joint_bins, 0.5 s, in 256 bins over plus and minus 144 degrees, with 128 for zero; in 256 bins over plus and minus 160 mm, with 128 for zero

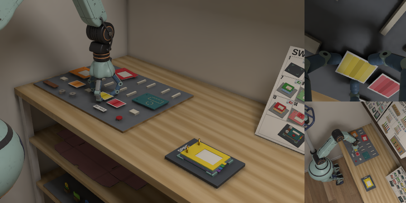R joints -8 36 109 -2 26 94, 445 70 14, 0 0 -100, 10 -99 0, 51, tips 0 -35 138, 29 16 135, -29 16 135. Torso joints 272. Base. Camera -264 -878 580, 64 62 -44, 70 -71 2

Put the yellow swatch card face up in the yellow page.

128 126 128 128 129 128 65 128 128 128 128 128 128 128 128 128 128 128 128 128
